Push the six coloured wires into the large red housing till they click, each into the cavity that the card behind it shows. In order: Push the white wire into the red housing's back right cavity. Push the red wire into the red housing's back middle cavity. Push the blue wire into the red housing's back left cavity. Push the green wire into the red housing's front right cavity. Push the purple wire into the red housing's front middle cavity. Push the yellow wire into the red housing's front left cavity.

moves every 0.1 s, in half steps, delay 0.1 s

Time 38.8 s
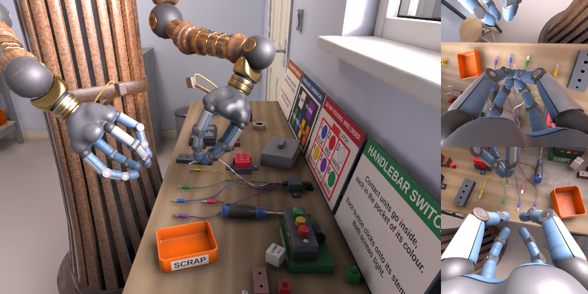C525 R451587411566574510458547422036t500472679i528500679m500528679r472500679e339510481 L489587424457586473430488571005t500512679i513500679m500488679r487500679e453516523

R516498487500496500500 L513488529513494466500i499500500
R531498477500492500500 L513490529512494467500t500499499e466496530
R556500477500488500500 L513492529512494467500
R579502482500484500500 L516492530513492466500
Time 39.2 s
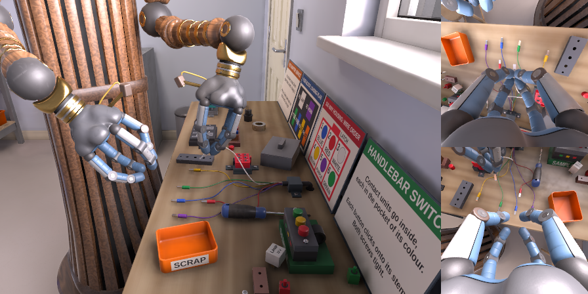C525 R458587406566574513463547420036t500472679i528500679m500528679r472500679e345513474 L493585430482596479425500566005t500513679i513500680m500488679r487500679e445515529

R592502489499482503500 L515492528512492464500t500498499i499500499
R597504495499482503500 L515494528512494464500e479492529
R599504499500482500500 L514496531513494466500e491494530
R599504503500482500500 L518498529513492466500m499504498e494496526
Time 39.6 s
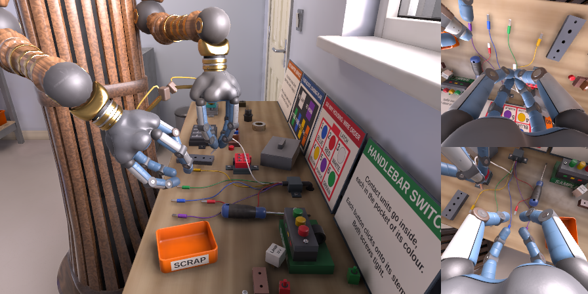C525 R480588405563575523474547416036t500472679i528500679m500528679r472500679e360516457 L498584437509599488423515563005t500513679i513500679m500488679r487500679e440513535

R598506504498482501500 L519500526513492466500
R598506509498482501500 L520502525513494466500r506498497
R596506510498484501500 L521506523512494464500
R593506512500484500500 L522510520511492465500
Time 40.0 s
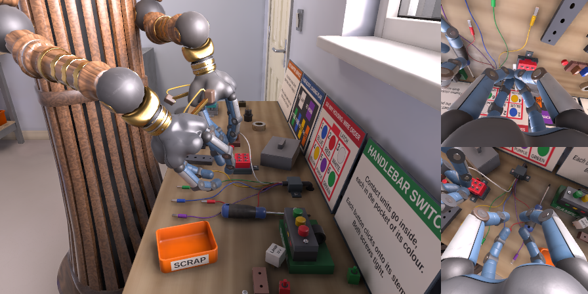C525 R502590406558575531486547413036t500472679i528500679m500528679r472500679e378514442 L505585443535594499426529560005t500513679i513500679m500488679r488500679e438513539

R584504512500484500500 L523514517512492467500
R572504516498486501500 L524518514513492466500
R559506516498490501500 L524522510512494468500
R547504516500492500500 L522526507509496475500
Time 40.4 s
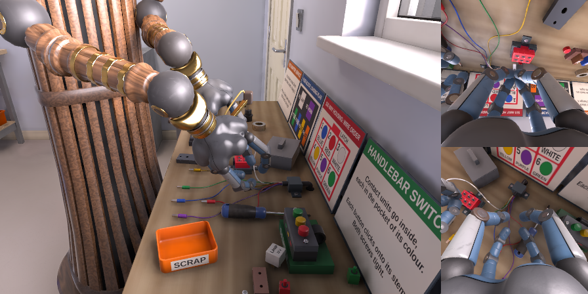C525 R519592409554576537495546412036t500472679i528500679m500528679r472500679e394509432 L511588446558581509431542559005t500513679i513500679m500488679r488500679e440513538

R534502516499494498500 L517526507504498486500t500497500
R521502514499496498500 L512520505m499504497
R508500507 L506508503
Lm499504497r505497496
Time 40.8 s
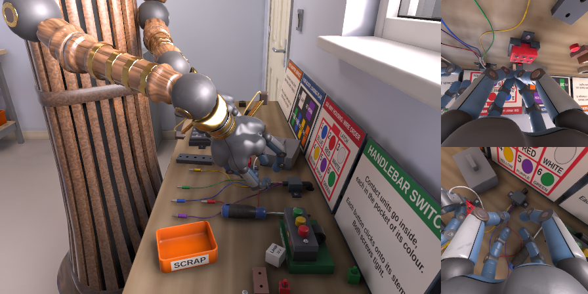C525 R525593412553576539498546411036t500472679i528500679m500528679r472500679e400507430 L515593447562577511433545560004t500511680i513500679m500487679r488500679e442514536

Lt500499499r505498497
Lr505498497
L498500501t500499498
L498500501
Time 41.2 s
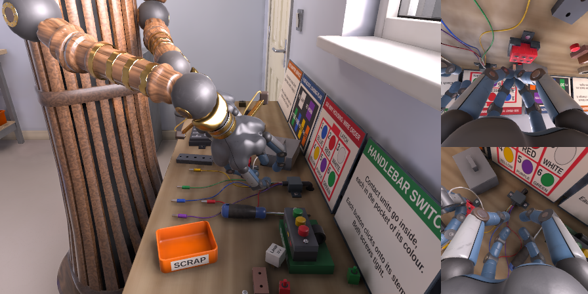C525 R525593412553576539498546411036t500472679i528500679m500528679r472500679e399507430 L515593447562578511433545560005t500512679i513500679m500487679r488499678e442514536

R498498501500498500500
Lt500499499m498505498
R498498501500500500500 L498500501
L499506503498502505500r505499498
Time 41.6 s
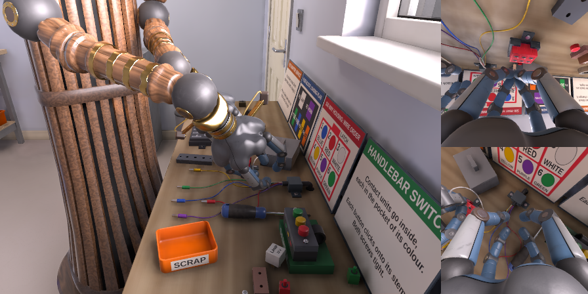C525 R525593412552576539499546411036t500472679i528500679m500528679r472500679e400507430 L515593447562578511433545560005t500512678i513500679m500487679r488500678e442514536

L500512504496504509500i498501500m498505498
L500510504497502506500t500499500i498501499
L499506503m498505498
L497506499
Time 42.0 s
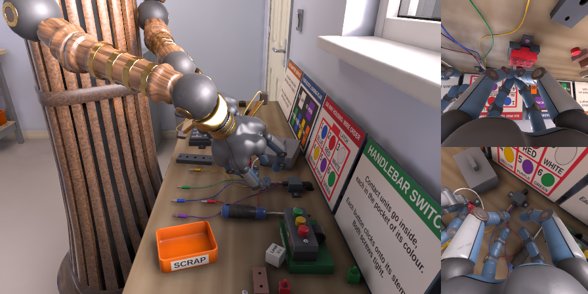C525 R525593412553576539499546411036t500472679i528500679m500528679r472500679e400507430 L515595447559581509432543560005t500513679i513500679m500488679r488500679e441513537

L497508499i498500499
L496506502i499500499
L496504502
Li499500500
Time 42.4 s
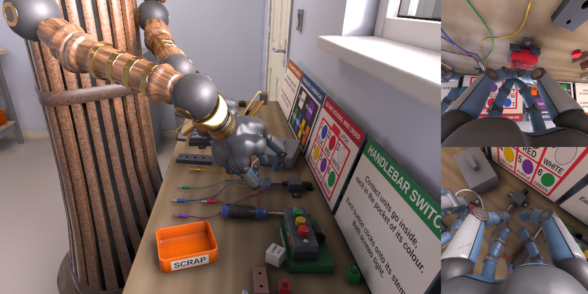C525 R525593412553576539499546411036t500472679i528500679m500528679r472500679e400507430 L515597447559580509432543560005t500512679i513500679m500488679r488500679e441514537

hold
Lt500499500m498505497
Lt500499500
L498500501499500503500t500496500i495500500m499503499r502499499
L498498501499500512500t500499500i494500500m500501500r501500500
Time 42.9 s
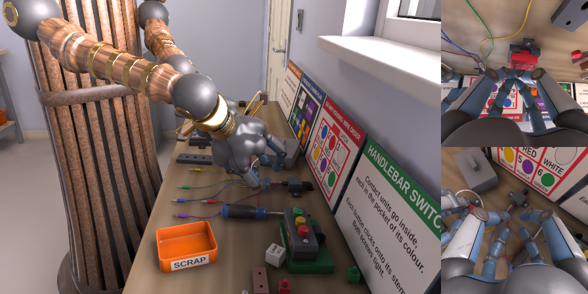C525 R525593412553576539499546411036t500472679i528500679m500528679r472500679e400507430 L515597447558581509432542560005t500512679i512500680m500487679r488500679e441514537

L501496502499500519500t500498499i496500498m500503499r503500499
L501494502498500522500t500493496i490500494m500511495r511500495
L500494500499500519500
L500500500499500510500
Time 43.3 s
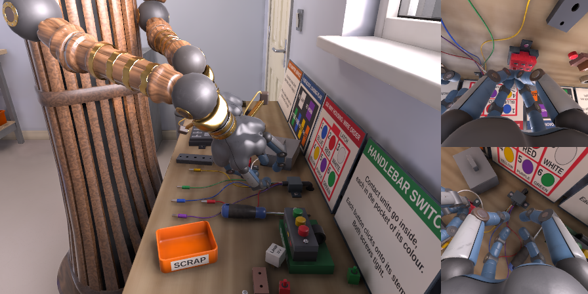C525 R525593412553576539499546411036t500472679i528500679m500528679r472500679e400507430 L515596447546589508427533560002t500510679i510500679m500488680r488501679e442514536

L498506501
L496510502
L496512502
L496516502
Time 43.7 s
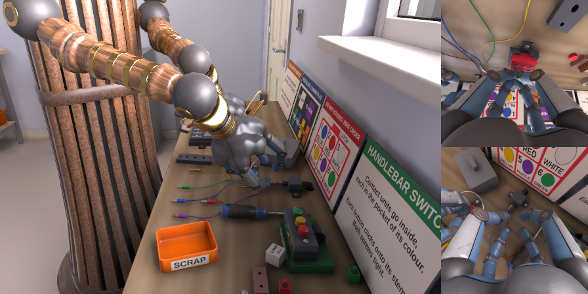C525 R525593412553576539499546411036t500472679i528500679m500528679r472500679e400507430 L515598447545589507426532559001t500509678i510500679m500488680r488501680e442514535

L496518502
L496518502
L497520504
L497520504
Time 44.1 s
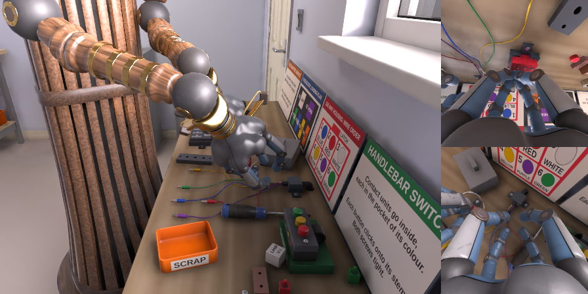C525 R525593412553576539499546411036t500472679i528500679m500528679r472500679e400507429 L515599447546589507426533559001t500509678i509500679m500488680r487500680e443514535

hold
hold
L496514502t500496498i493500496m501509495r510500495
R498500501500502500500 L495510503t500500499i498500497m501504496r505500496
R482498501500512500500 L492504502t500506500i506500499m501498498r498500498
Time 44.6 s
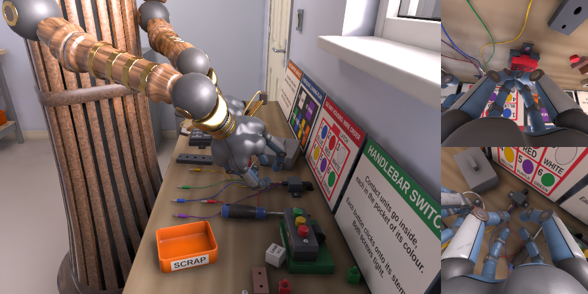C525 R525593412553576539499546411036t500472679i528500679m500528679r472500679e400507430 L515599447546589508426533559001t500509678i509500679m500488680r487500680e443514535

R462498498499522503500 L489500501t500509500i510500500m500494499r494500499
R449500498499528503500 L482494501t500509501i510500501m501494500
R444500498498532501500 L479488500t500505501i506500502m501495501r496500501
R442502497498534501500 L478486498i502500501m500498501r498500501
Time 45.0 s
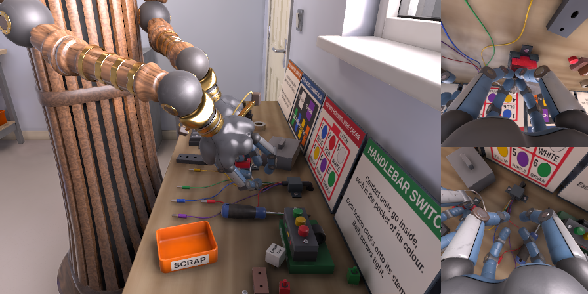C525 R517593410557577529482546413036t500472679i528500679m500528679r472500679e385513439 L512598447545589508426532559016t500518678i518500678m500482678r482500678e442514536

R444504498498534501500 L476482497501500502500
R446510497499532503500 L479470495499502507500
R448512496499532503500 L485458497499504514500r501500500
R450516495498534501500 L495450498499506523500
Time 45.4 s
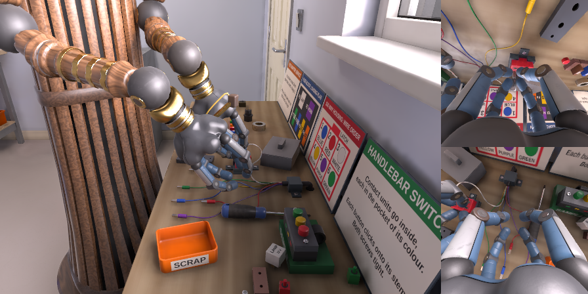C525 R505595409561578513460545420036t500472679i528500679m500528679r472500679e371516450 L508593446541591507426529560019t500519679i519500679m500481679r481500679e440513537

R452520499498532501500 L504448500498508530500
R459526499498520501500 L520450499497510533500
R467530497498510501500 L530456497498510535500
R480530497 L542466493498510535500
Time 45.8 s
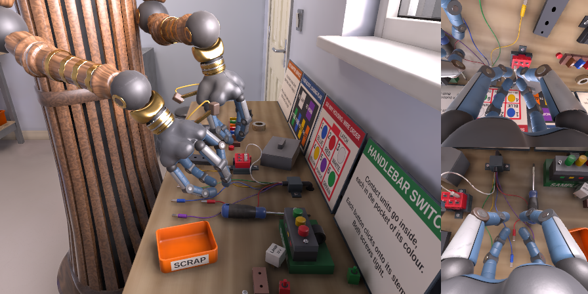C525 R495600408562579500445544429036t500472679i528500679m500528679r472500679e363516456 L509582445520598503425513565019t500519679i519500679m500481679r482500679e445515532

R490526499 L550476491498510535500
R496514500 L553484492498510535500
R497502504 L552490490497508533500
L542496493496508527500
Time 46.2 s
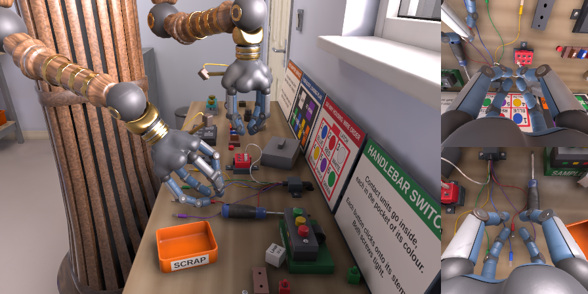C525 R493605407562579500444544430036t500472679i528500679m500528679r472500679e363516456 L519578443494600501430495571019t500519679i519500679m500481679r482500679e459516521

L532498496497506520500
L515500499499502512500
L504498500
hold
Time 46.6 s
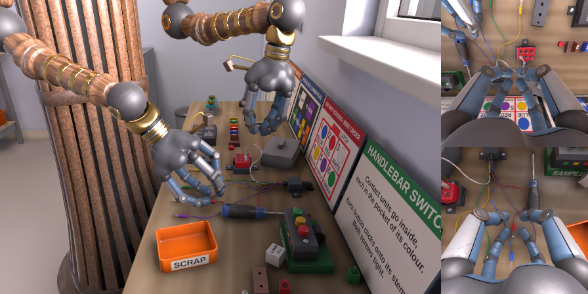C525 R493604408561579500444543429036t500472679i528500679m500528679r472500679e363516456 L525578442481598501433486573019t500519679i519500679m500481679r482500679e466516517

hold
hold
hold
L496500500
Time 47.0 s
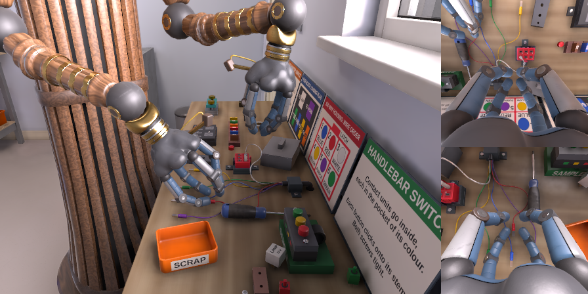C525 R493604408561579500444543429036t500472679i528500679m500528679r472500679e363516456 L525577442481598501433487573019t500519679i519500679m500481679r482500679e466516517

L496502500
hold
hold
hold
R497504504t500504500i494500500m500495500r505500500 L498498501t500505500i505500500m500495500r494500500
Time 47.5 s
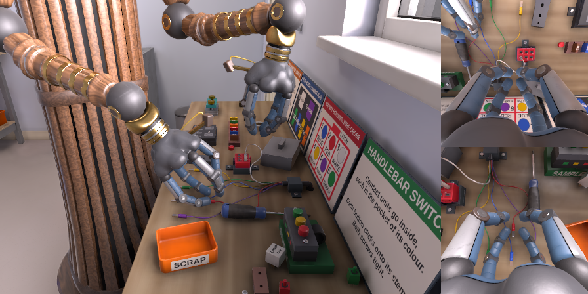C525 R493604408561579500444543429036t500472679i528500679m500528679r472500679e363516456 L524578441481598501433487573019t500519679i519500679m500481679r482500679e466516517

R498508505 Lt500511500i511500500m500489500r489500500
R498510505t500504501i494500500m500495500r505500500 Lt500515500i516500500m500485500r484500500
R499512503t500504501i494500500m500495500r506500500 Lm500488500r487500500
R498514501t500505500i494500500m500495500r505500500 Lt500506500
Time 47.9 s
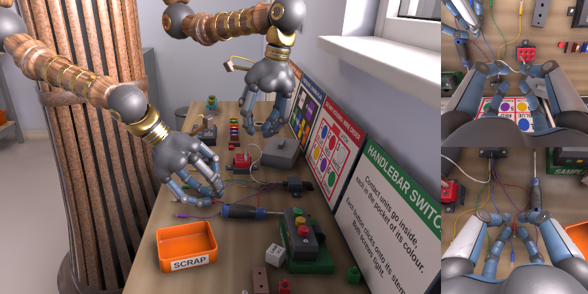C525 R493607409561579500444543430026t500477679i521500679m500522679r478500679e363516456 L524578441481598501433487573046t500534679i532500679m500468679r468500679e466516517

R498512501t500506500i494500500m500495500r506500500
R498508501t500506499i493500499m500494499r506500499
R498504501t500506500i493500499m500495500r506500500 Lm500499500
Rt500506500i494500499m500495500r505501500
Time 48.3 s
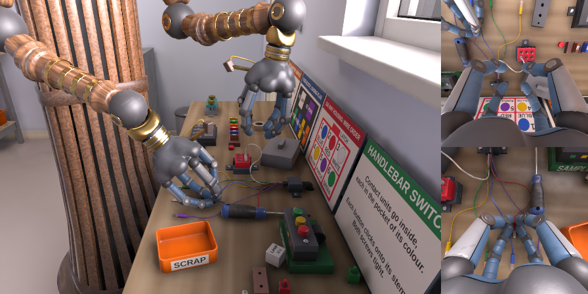C525 R493609409561579500444543429012t500485679i513500679m501516679r485499679e364516455 L524578441481598501433487573051t500535679i535500679m500465679r464500679e466516517

R498502501t500505500i494500500m499495500r505501500
R498504501t500506500i494500500m499494500r506501500
Rt500507499i492500501m498494499r507502499
R500504500t500508498i491500499m498493499r508502500
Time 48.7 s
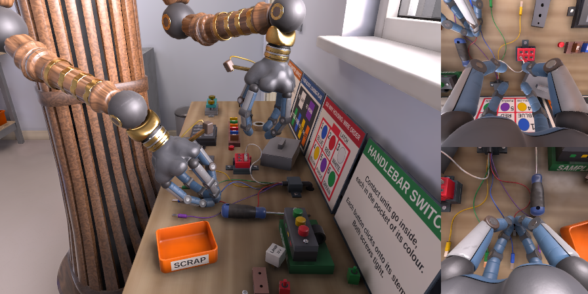C525 R493609409562579500444543429006t500488681i511500682m502513680r488498681e364516455 L524578441481598501433487573051t500535679i535500679m500464679r464500679e466516517

Rt500510499i490500498m498491501r510502500 L497498499
Rt500510498i492500495m498494497r508502498 L486498487494498510500
Rt500507495i495501495m498495496r505503496 L474496473488496520500
R499508503t500506495i495501495 L470496466484494525500
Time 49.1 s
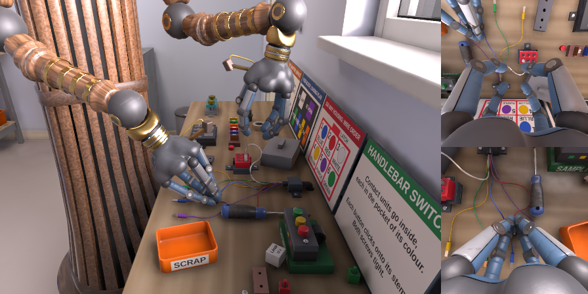C525 R493609408562579500444544429005t500488684i511499683m502512682r489498683e364516455 L521577438474596496433485573051t500535679i535500679m500464679r464500679e468516516

R498504501t500505495m497495497r504503496 L466498462481492528500
R498498501t500506496i494500496m497493497r505504496 L461500462479492529500
R498494501t500507496i492500496m497492496r507504496 L460500463479492529500
R496488502t500508496i491500495m497490495r509503495 L460502463480492531500
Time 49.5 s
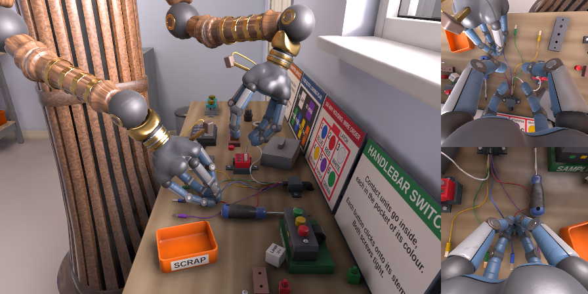C525 R493609408561579500444543430005t500489681i511500681m502513682r488499681e364516455 L512577429454587481433480571051t500535679i535500679m500464679r464500679e470516515

R496482502t500507496i491499495r510502495 L460504463479492532500
R493468499501494497500 L459508465478492530500
R486454496501488497500i491499495 L459512465479492529500
R467446490502480495500 L457516466479492529500
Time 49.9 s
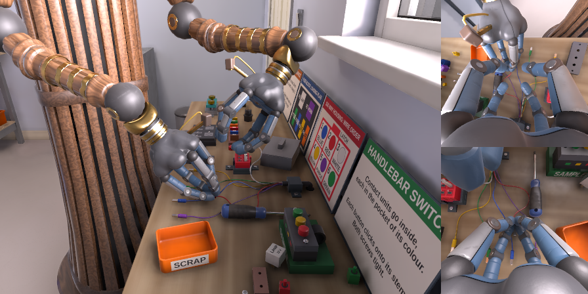C525 R492602408562578503447544427004t500489681i511500681m501513682r488499681e361516457 L503579420437570466434475571051t500535679i535500679m500464679r464500679e471515514

R452446487501472493500i492500495 L458520468481492528500
R448456483502472495500r509503495 L460524472485492522500
R450468484502476495500t500506496m497490494 L463528477491494512500
R459480488502480495500 L469526485496498505500
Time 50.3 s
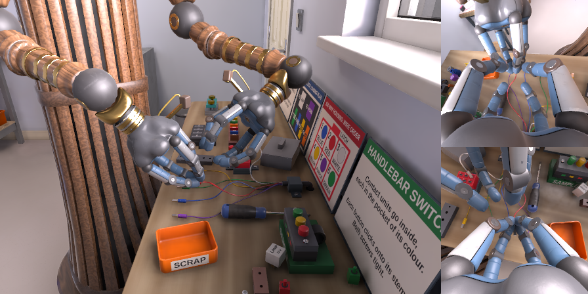C525 R481592405564575515465546419004t500489680i511500680m501513682r488500681e357516459 L494584413428555457435471571051t500535679i535500679m500464679r464500679e472515513

R468488492503486496500 L477520492
R484494495502492499500i493500496 L487512498
R495498498m497490495
Rt500505497
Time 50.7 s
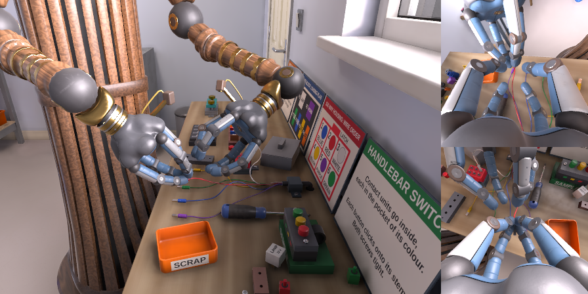C525 R477590404564574520471548417005t500489680i511500680m501513681r488500681e357516459 L491587412428554456435471571051t500536679i535500679m500464679r464500679e472515513

Rr508503495
Ri493501496
hold
Rm497491495r508503496
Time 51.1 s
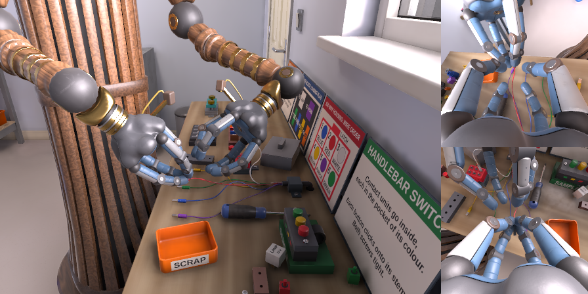C525 R477590404564574520471548417005t500489680i511501680m501513681r488500680e357516459 L491587412428554456435471571051t500536679i535500679m500464679r464500679e472515513

Ri494501496 Lt500499500i499500500m500501500r501500500
L496504497t500495500i495500500m500505500r505500500
Rt500504497 L495514491498500501500t500495500
L494522485t500495500i495500500m500505500r505500500
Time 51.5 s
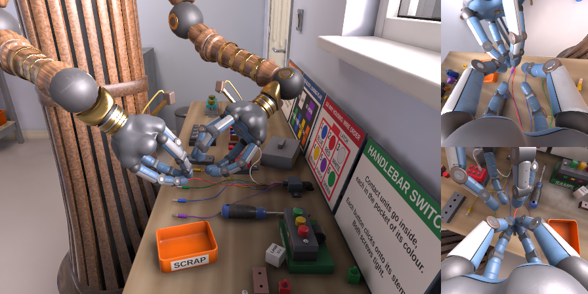C525 R477590404564574520471548417005t500489679i511501680m501514681r488500681e357516459 L490588411428554456435472571044t500532679i532500679m500468679r468500679e473515513

L493528483t500495500i495500500m500506500r505500500
Rm497491495 L492526486t500495500i495500500m500505500r505500500
L493520490t500495500i494500500m500506500r505500500
L494514494t500495500i494500500m500506500r506500500
